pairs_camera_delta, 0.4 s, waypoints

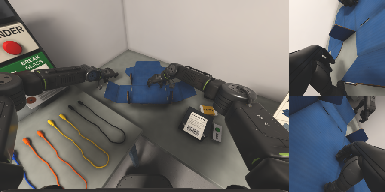R 72 -63 747, 2 44 90, -99 -14 9, 62, tips 10 2 104, 17 77 105, 3 78 105, -11 79 102, -23 80 90. L -218 -111 738, -14 25 96, -80 54 -26, 27, tips 11 -12 90, 13 -67 91, 5 -37 63, -8 -34 55, -18 -33 50. Base. Head 0 50. Camera 544, 0 -65 -76

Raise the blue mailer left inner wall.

R: position x=+2 y=+8 z=+12 rotation rx=-0.3 ry=+0.7 rz=-0.5 grip=+1 thumb thumb_x=+2 thumb_y=-1 thumb_z=+0 index index_x=+1 index_y=+1 index_z=+0 middle middle_x=+0 middle_y=+0 middle_z=+0 ring ring_x=+0 ring_y=+0 ring_z=+0 little little_x=+0 little_y=+0 little_z=+0 | L: position x=+6 y=-1 z=+4 rotation rx=-0.2 ry=+0.1 rz=-0.3 grip=-4 thumb thumb_x=+8 thumb_y=-2 thumb_z=-3 index index_x=+0 index_y=+0 index_z=+0 middle middle_x=+0 middle_y=+0 middle_z=+0 ring ring_x=+0 ring_y=+0 ring_z=+0 little little_x=+0 little_y=+0 little_z=+0
